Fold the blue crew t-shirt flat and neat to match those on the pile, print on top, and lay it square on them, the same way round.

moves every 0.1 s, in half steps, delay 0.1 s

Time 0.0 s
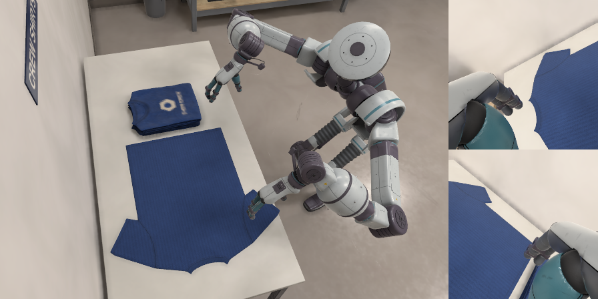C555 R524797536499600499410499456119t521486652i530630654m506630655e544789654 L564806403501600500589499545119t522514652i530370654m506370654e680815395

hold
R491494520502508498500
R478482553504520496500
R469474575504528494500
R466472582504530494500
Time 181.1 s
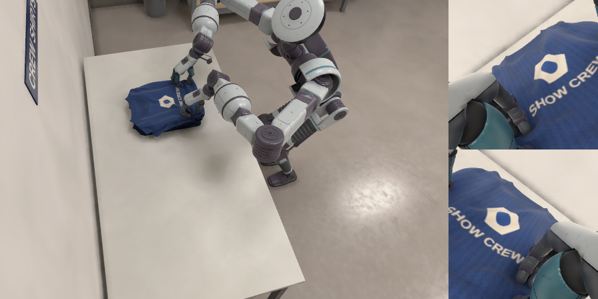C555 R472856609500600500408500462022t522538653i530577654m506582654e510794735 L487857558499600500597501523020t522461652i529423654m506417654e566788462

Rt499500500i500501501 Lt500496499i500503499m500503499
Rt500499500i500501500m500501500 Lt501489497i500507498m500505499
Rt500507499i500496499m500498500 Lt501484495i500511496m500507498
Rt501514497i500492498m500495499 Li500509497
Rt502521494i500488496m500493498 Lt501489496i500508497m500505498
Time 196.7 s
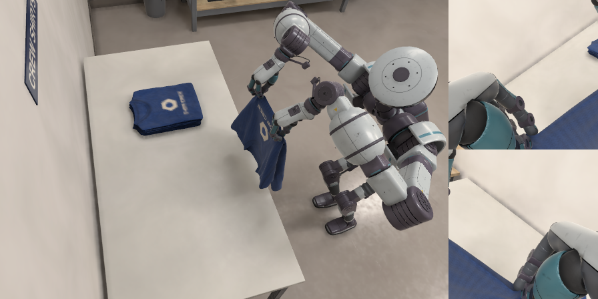C555 R560770512500600500408500461000t514558650i529564654m504573656e601759628 L576771461500600500597500524000t523446651i538434654m506431653e666754379

hold
hold
hold
hold
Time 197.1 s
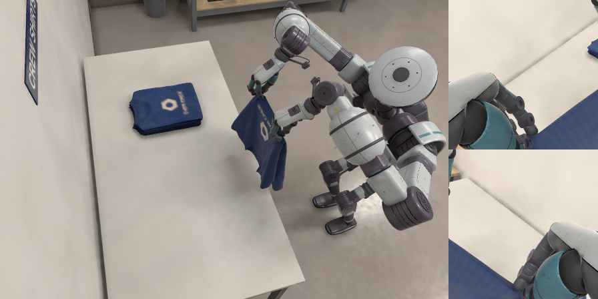C555 R560770512500600500408500461000t514558650i529564654m504573656e601759628 L576771461500600500597500524000t523446651i538434654m506431653e666754379

hold
hold
hold
hold
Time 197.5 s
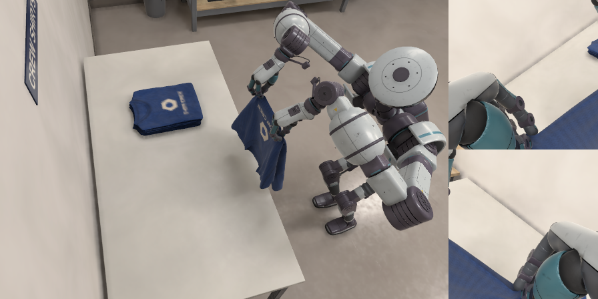C555 R560770512500600500408500461000t514558650i529564654m504573656e601759628 L576771461500600500597500524000t523446651i538434654m506431653e666754379

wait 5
R514504503 L514502503
R528506509 L526504507
R538508510 L538506508
R541508512 L542508510
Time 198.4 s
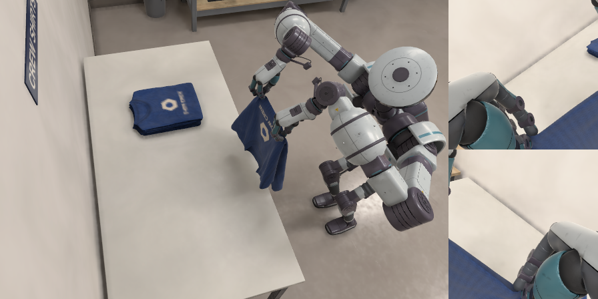C555 R563771512500600500408500461000t514558650i529564654m504573656e602760629 L578772461500600500597500524000t523446651i538434654m506431653e667754378

R543514512 L542514510500502498500
R543520512502500500500 L540520510e518500489
R541524512 L540524510
R540528510 L540526510
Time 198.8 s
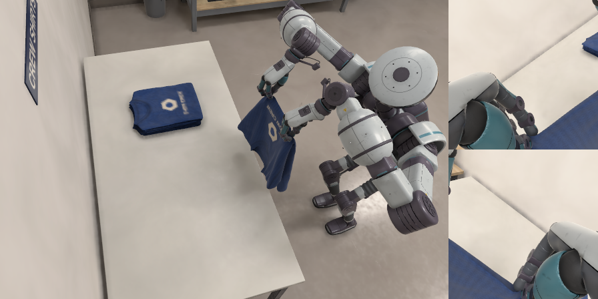C555 R572773514500600500408500461000t514558650i529564654m504573656e604761633 L587775463500600500597500523000t523446651i538434654m506431653e670755376

R536534510e511506520 L536534508
R530540509 L530542509
R526550509 L526552507
R522564507 L522562507e507522486
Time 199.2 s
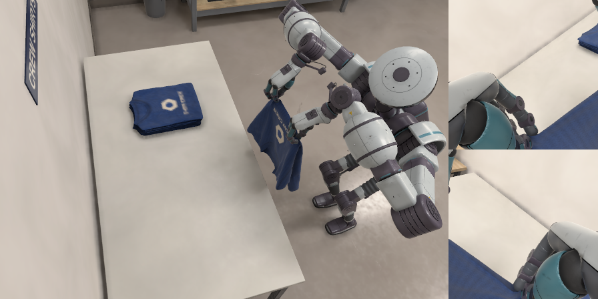C555 R579780516499600500408500461000t514558650i529564654m504573656e606763637 L595782465500600500597500523000t523446651i538434654m506431653e673757373

R514570505 L514570503e505522488
R502570502 L502570500
R480568495 L480568493
R459566488 L459564486
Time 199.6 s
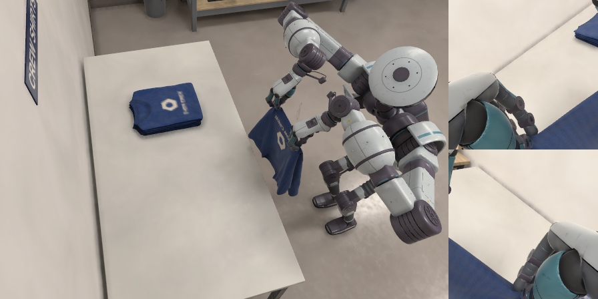C555 R582794517500600500408500461000t514558650i529564654m504573656e606768640 L598795466500600500597500523000t523446651i538434654m506431653e674762370

R441550483e485522489 L441548481
R435530479e485512483 L433532479e482520503
R427516477500502498500e481508475 L429518477502500498500e480512507
R421512475500500496500e477508469 L423510477502500498500e474512511
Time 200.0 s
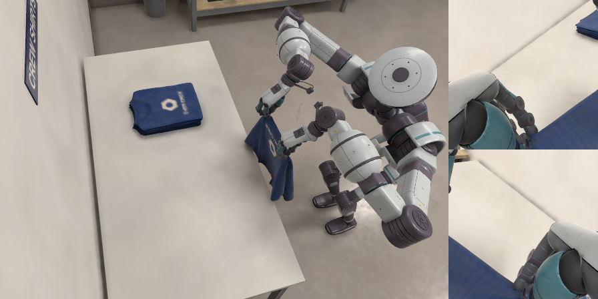C555 R572805514501600501408501461000t514558650i529564654m504573656e603774638 L587806463501600500597499523000t523446651i538434654m506431653e670769370

R415512474502500496500e476508465 L415510474502500496500e469512513
R411514474502500496500e474508461 L411512472502500496500e467512517
R413516474502500496500e476508461 L413516472502500496500e465514518
R417518474e476508461 L417520474502500496500e465514520
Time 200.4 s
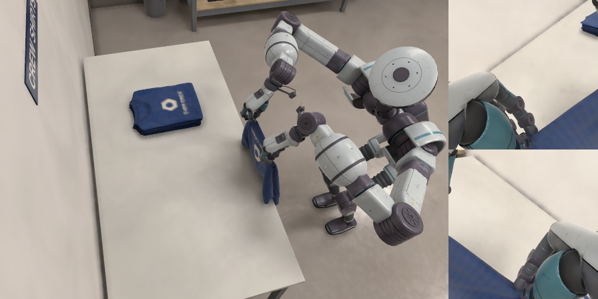C555 R555808509505600502408505462000t514558650i529564654m504573656e597775631 L570809458505600501597495523000t523446651i538434654m506431653e664772373

R421526475500500498500e476512459 L421526475
R423530475502500496500e476514459 L421528475502500498500
R423536475502500496500e476514455 L423534477502500496500
R423538475500500496500 L423538475502500496500
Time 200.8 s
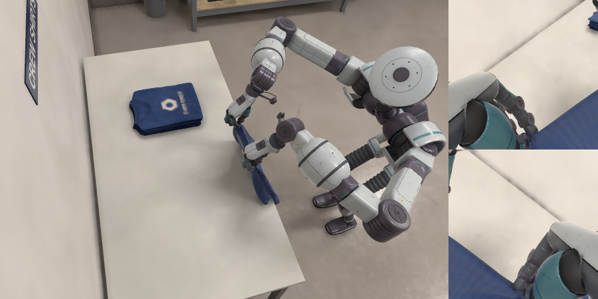C555 R538813504509600503408509462000t514558650i529564654m504573656e592778622 L553814453509600502597491523000t523446651i538434654m506431653e656775377

R425542477500500496500 L425542477502500496500
R427542479502500496500 L427542477502500496500
R433544479502500498500 L431542481e465522526
R435544479502500498500 L435544481500500498500e467518525
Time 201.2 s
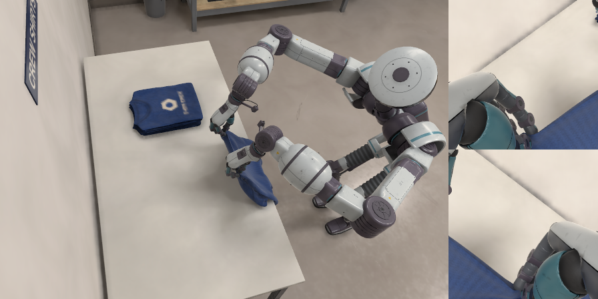C555 R523822500513599504409514462000t514558650i529564654m504573656e587782613 L538823449514599504596486523000t523446651i538434654m506431653e648780383

R439546481500500498500 L439546481502500498500e469520525
R441546481500500498500 L441548483502500498500
R445552482502500498500 L445552482500500498500
R447550482502500498500 L445550484500500498500
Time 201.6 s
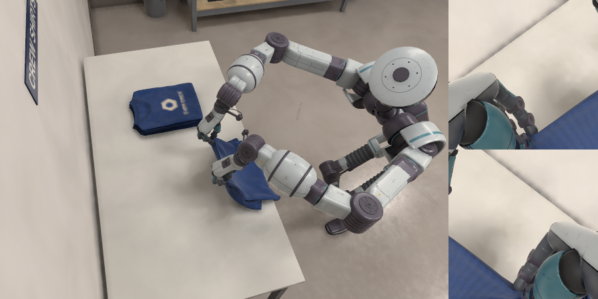C555 R510832496516599505409517462000t514558650i529564654m504573656e583787603 L525833445516599505596483523000t523446651i538434654m506431653e641785389

R449550484500500498500 L449550484502498498500
R453550486500500498500 L451548486502498498500
R455548488502500498500 L455546486500500498500
R459546488502500498500 L457546488500500498500e475518531
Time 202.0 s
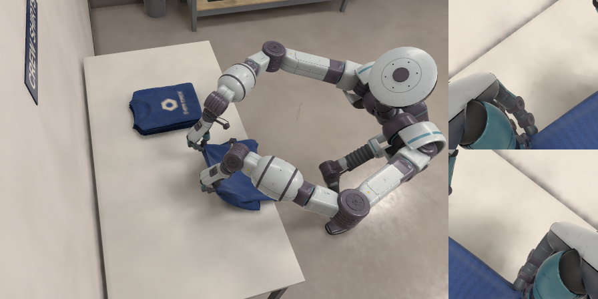C555 R500843493519598506410520462000t514558650i529564654m504573656e580792594 L515844442519598506595480523000t523446651i538434654m506431653e634791396

R461542488500500498500 L461544488502500498500
R463540488500500498500 L464540490502500498500
R468540489502500498500 L468538489500500498500
R470536491502500498500 L470536491500500498500
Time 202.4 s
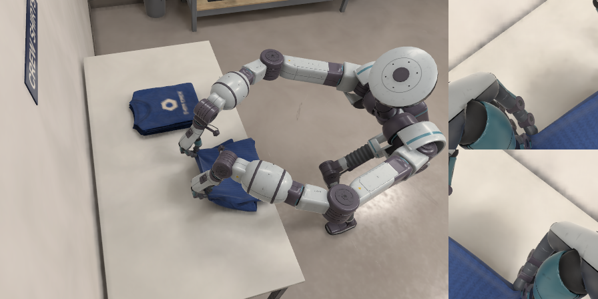C555 R491852491522597506410523462000t514558650i529564654m504573656e578797584 L507853439522597507595477523000t523446651i538434654m506431653e628796403

R474532491 L474532491500500498500
R478530493500500500500 L476530493
R480526493502500500500 L480524493500500500500
R484522497502500498500 L484522495500500498500
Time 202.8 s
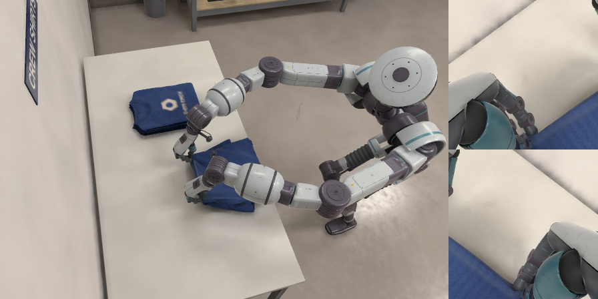C555 R486859489524597507411525463000t514558650i529564654m504573656e577801576 L501860438524597507594475522000t523446651i538435654m506431653e624800410

R492512496 L490514496
R496504500
R500498500500500502500
L502498498
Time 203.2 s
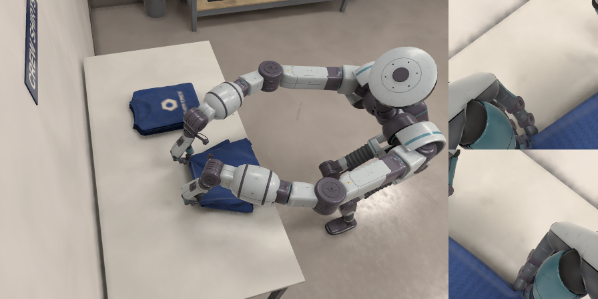C555 R483863488525596508411526463000t514558650i529564654m504573656e577802572 L499864437525596507594474522000t523446651i538435654m506431653e622802413

hold
hold
hold
hold
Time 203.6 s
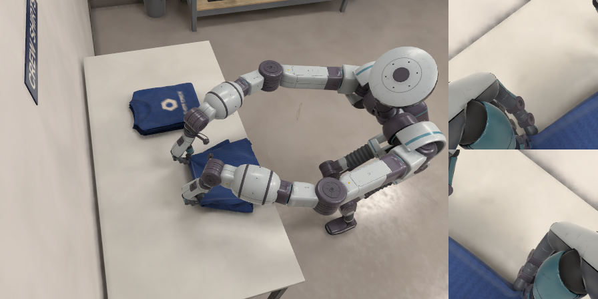C555 R484862488525597508411526463000t514558650i529564654m504573656e577802573 L499864437525597507594474522000t523446651i538435654m506431653e622802413

R500500500
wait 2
R496506498 L496506498
R490510496 L490510496
R486516495 L486516497
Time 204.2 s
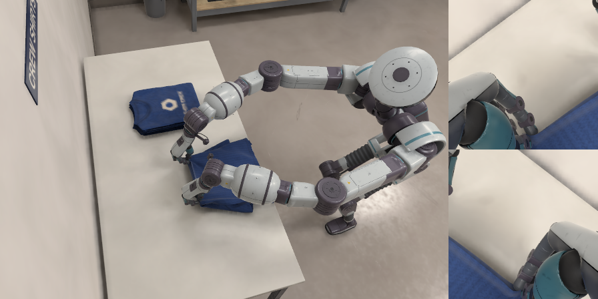C555 R483863488525597508411526463000t514558650i529564654m504573656e577802572 L499864437525597507594474522000t523446651i538435654m506431653e622802413

R484518497 L484518495
R486518497 L484518497
R488512497t512526487 L488514497
R492506496t510517492i500486493m502488494 L494508498t502481492i491514494m500506498
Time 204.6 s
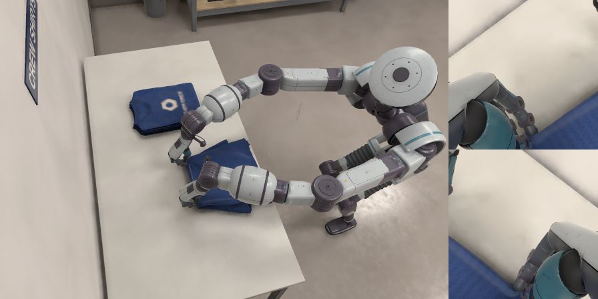C555 R480866487525597508411526463000t514558650i529564654m504573656e577804568 L495867436525596507594474522000t523446651i538435654m506431653e619805418

R498502500t509500500i501498498m502494497 Lt500497499i492504498m500501500
Rt508488503i501507501m502499499 Lt500509502i495496500m500497501
Rt509486504i501509501 Lt501510503i497496500m500497501
Rt509487503i500508501 Lt502509502i498496500
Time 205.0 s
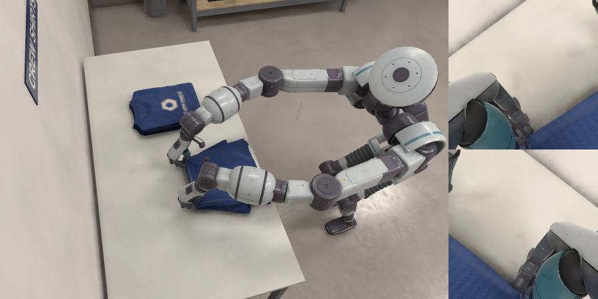C555 R480867487525597508411526463000t515553651i530567654m506572655e577805566 L495868436525597507594474522000t520449651i531431654m506430654e619805419

Rt502494502i500503501 Lt500505501i499496501m500498501
Rt499496500i500503500m500503500 Lt500504500i500496500m500497500
Rt498499500 Lt500502500
Rm500503500
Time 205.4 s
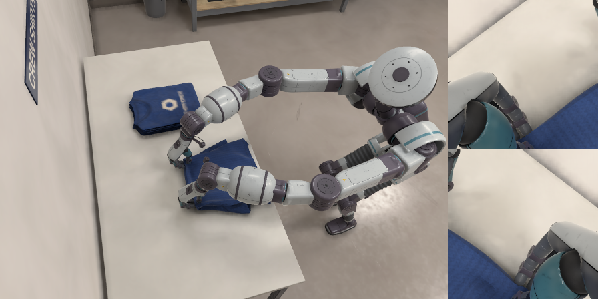C555 R479867487525597508411526463012t522541654i530574655m506573655e577805566 L495868436525597507594474522012t521458653i529426655m506426655e619805419

Lt500501500m500499500
Rt500497500i500503501m500504500 Lt500503500i500497500m500497500
Rm500503500
Ri500502500
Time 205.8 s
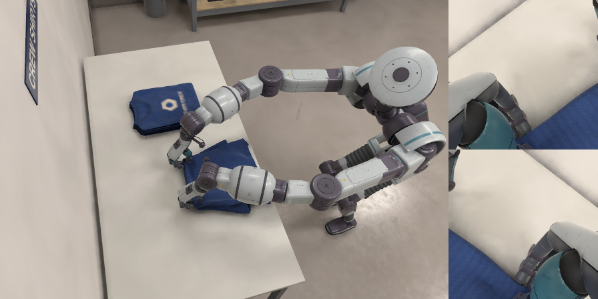C555 R480867487525597508411526463018t521539654i530577655m506577655e577805566 L495868436525597507594474522018t521461653i529423654m506423654e619805419

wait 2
Lt500502500i500499500m500498500
Rt500497500i500503500m500503500 Lt500503500i500498500m500497500
hold
Ri500502500 Lt500501500
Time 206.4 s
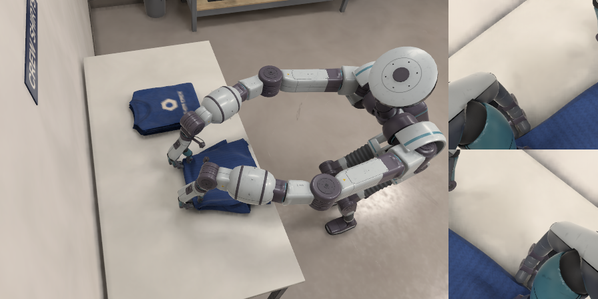C555 R480867487525597508411526463022t521537654i530579655m506579655e577805566 L495868436525597507594474522023t521464653i529421654m506420654e619805419

R498498500 L500498500i500499500
R498486500498500502500 L498484500500500502500
R498470498498500504500i500501500 L498470500498500506500t500501500i500499500m500499500e505478486
R500460500498500506500 L500460500498500508500
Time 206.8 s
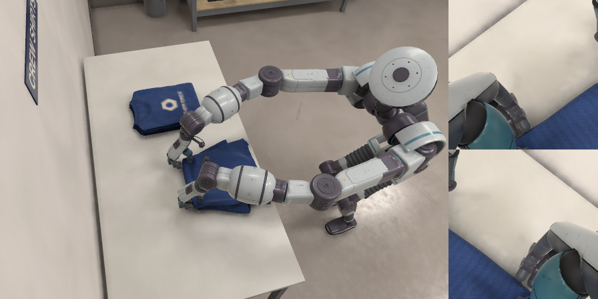C555 R479866487524597507411525463026t521535654i530581655m506581655e577804567 L494867436525597507594474522025t521465653i530419654m506419654e619805419

R504458500498500506500t500499500m500501500 L504458500498500508500i500499500
R508460502496500508500 L508460500498500506500
R514462503496500508500 L516462505498500506500t500501500
R531462513498500506500e503474560 L531460511498500508500
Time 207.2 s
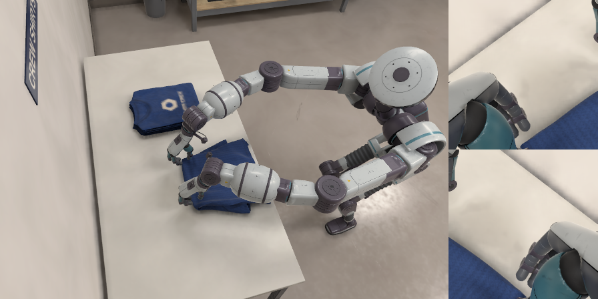C555 R480858487519598506410520462027t521534654i530582655m506582655e577801571 L495859436519598505595480523027t521466653i530418654m506418654e622800414

R547460516498500506500t500499500i500501500m500501500e505470572 L547458514498500508500i500499500m500499500
R563462519496500508500 L563462517498500508500
R569468521496500508500 L571470521498500508500t500501500m500499500e549474434
R571482523498500506500 L573482523498500506500e549478440
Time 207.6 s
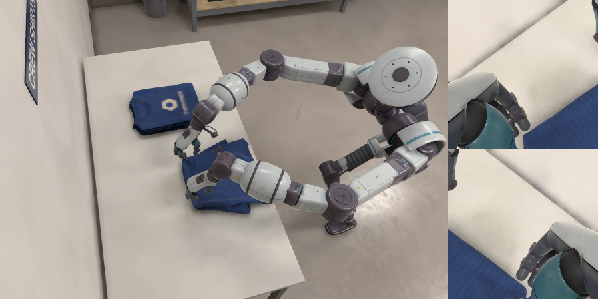C555 R488850489513599504408514462029t521534654i530582655m506583655e579795586 L503851438513599504596487523028t521466653i530417654m506417654e629795401

R569494523498500504500t501499500i500501500 L569494521498500504500i500499500m500499500e546490448
R569502523498500504500m500501500 L569500519500500504500e540496454
R571504523498500502500 L571502521500500502500t501501500e540494458
R575502523498500502500 L575502523500500502500e540496460
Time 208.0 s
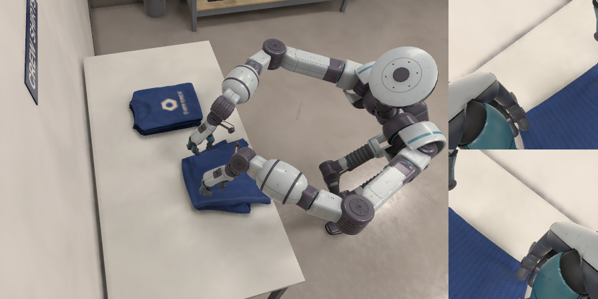C555 R503847494507600503408508462030t521533654i530583655m506583655e582793603 L518849443507600502597492523030t521467653i530417654m506416654e640792389

R577502523498500502500t500499500i500501500 L577504525498500502500i500499500m500499500e540500462
R577504525500500502500 L579506523498500502500t500501500e540498464
R575506525500500502500m500501500 L577506523500500502500e541496466
R575508525500500502500 L575508523500500502500e539498468
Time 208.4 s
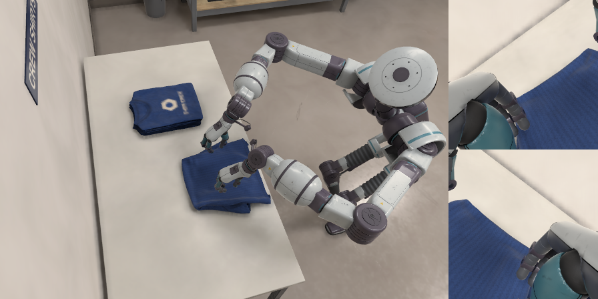C555 R519848498504600501408504462032t521532654i530584655m506584655e586793615 L534849447504600501597496523032t522468653i530416654m506416654e648791380

R573508523498500502500t500499500 L573508523498500502500t500501500e535500472
R569508521498500502500i500501500 L569508523498500502500e527502479
R565508521500500502500 L565508521498500502500i500499500m500499500e525502481
R561514519t500499500m500501500 L561516519e523502483
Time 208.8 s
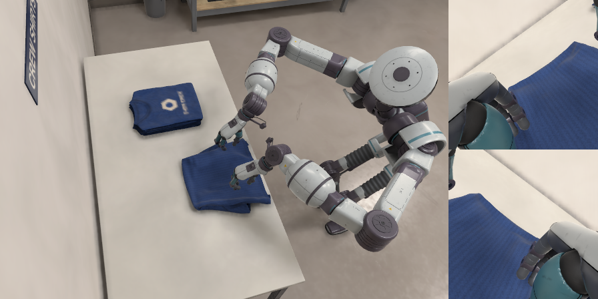C555 R534849503501600500407500462033t521531654i530585655m506585655e591793625 L549850452500600500597500524033t521469653i530415654m506415655e656791374

R555512516500498500500 L553512516500500500500t500501500m500499500
R551522516 L551522516
R549532516i500501500 L549532514i500499500m500499500
R539528512t500499500m500501500 L541530512
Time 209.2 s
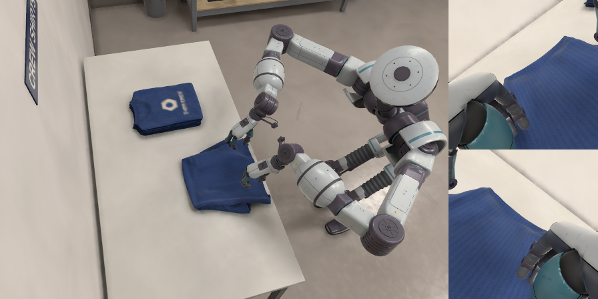C555 R546852507500600500408500461034t521531654i530585655m506585655e594794631 L561853455499600500597501524035t521470653i530415654m506414655e660793371

R532524511 L532526511
R520514507 L520516507
hold
R500502500
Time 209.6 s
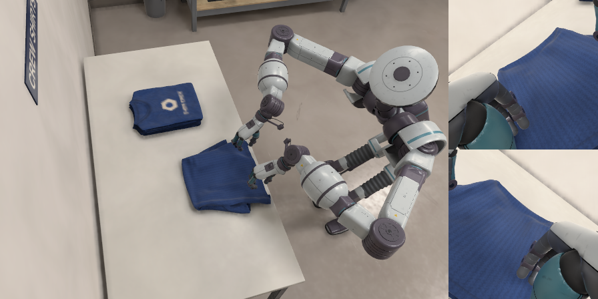C555 R553857509500600500408500461036t521530654i530586655m506586655e596797634 L568858458500600500597500524036t521470653i530414654m506414655e662796369

hold
hold
hold
R500506500m500499500e498514498 L500506500i500501500m500501500e500514496
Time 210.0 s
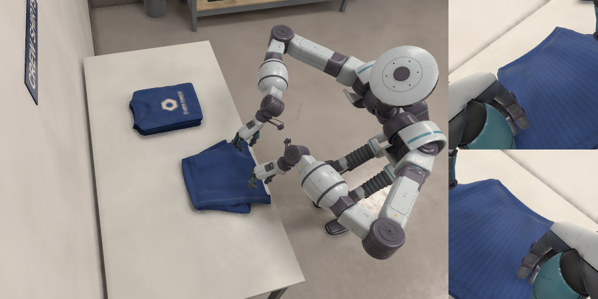C555 R553857509500600500408500461036t521530654i530586655m506586655e596797634 L568859458500600500597500524036t521470653i530414654m506414655e662796369

R500514500t500501500i500499500e498516498 L502516500e500516496
R502524502 L502524500
R500520500i500499500m500499500 L498520500t500499500i500501500m500501500
R502530502 L502528502
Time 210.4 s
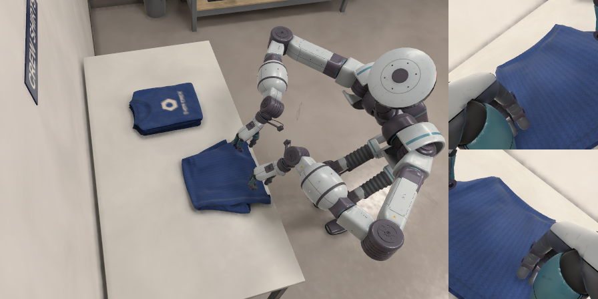C555 R553860509500600500408500461035t521531654i530585655m506586655e596799634 L568861457500600500597500524035t521470653i530415654m506414655e662798369

R500530500t500501500i500499500 L502530500m500501500
R500532500 L502532500t500497500i500501500m500501500
R502530500m500499500 L500532500t500499500
R502530500t500501500i500499500 L502530502t500497500i500502500m500501500
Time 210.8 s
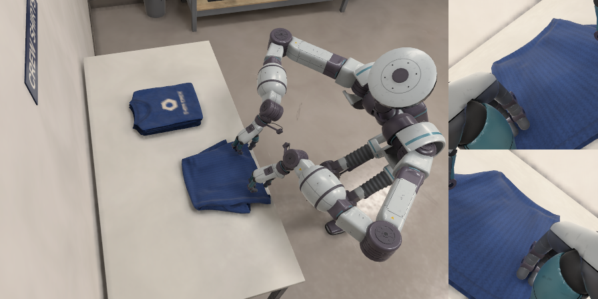C555 R553866509500600500408500461033t521531654i530584655m506585655e595802634 L569867458500600500597500524032t521468653i530416654m506416655e661802369

R502526500 L500524500t499500500i500501500e500508500
R502524500m500499500 L502522500t500501500e500504500
R502518500 L500518500t500501500
R500512502 L502512500
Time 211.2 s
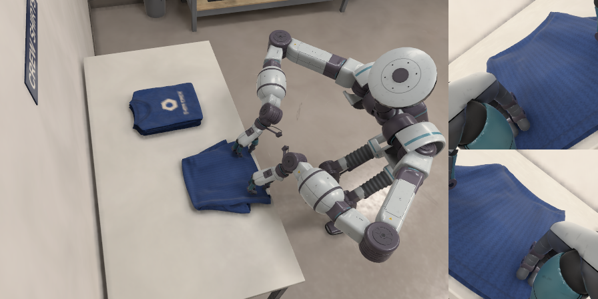C555 R554872509500600500408500461031t521532654i530584655m506584655e595805634 L569873458500600500597500523030t521467653i530417654m506416654e661804369

L500506500
Ri500499500
R500506500
Rt500503500i500498500m500498500 Lt500499500i500501500m500501500
R498506500t500505499i500497499 L498504500t501496499i500502500
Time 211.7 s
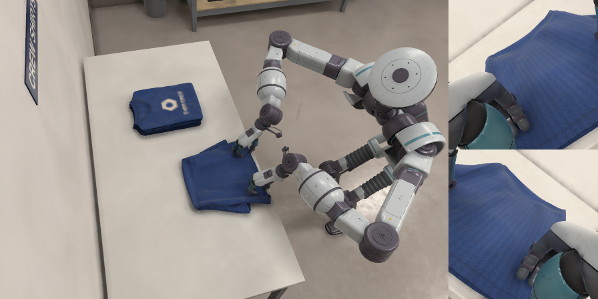C555 R554872509500600500408500461031t521532654i530583655m506583655e595806634 L569874458500600500597500523030t521467653i530417654m506417654e661804369

R496506500t501513497i500492498m500496499 L496504498t501486497i500508498m500504499
R496504498t502522493i499486496m500492497 L494504498t502475492i500515495m500508497
R496504498t503528490i499482494m500490496 L494504498t503469488i500520493m501511496
R496502498t503523491i500484495m500491497 Li500515495
